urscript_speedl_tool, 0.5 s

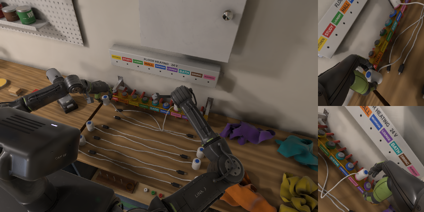R 109 705 693, 13 98 14, 9 -15 98, 51, tips 15 14 124, 24 80 125, 6 80 125, -10 40 66, -21 39 59. L -272 771 795, 0 98 21, -78 14 -61, 27, tips 14 -25 124, 25 -68 126, 6 -66 125, -9 -41 57, -21 -41 52. Base. Camera 875, 1 72 70, 100 -1 0

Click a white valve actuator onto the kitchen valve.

speedl(in_tool([-0.154, -0.125, 0.079, -0.04, -0.04, -0.20]), a=5) # right
rq_move(119) # right
set_thumb([0.000, 0.000, 0.000]) # right
set_index([0.000, 0.000, 0.000]) # right
set_middle([0.000, 0.000, 0.000]) # right
set_ring([0.000, 0.000, 0.000]) # right
set_little([0.000, 0.000, 0.000]) # right
speedl(in_tool([0.086, -0.115, -0.063, 0.11, 0.08, 0.64]), a=5) # left
rq_move(222) # left
set_thumb([0.000, 0.000, 0.000]) # left
set_index([0.000, 0.000, 0.000]) # left
set_middle([0.000, 0.000, 0.000]) # left
set_ring([-0.002, -0.002, -0.001]) # left
set_little([-0.001, -0.002, -0.002]) # left
set_base([0.000, 0.000, 0.000])
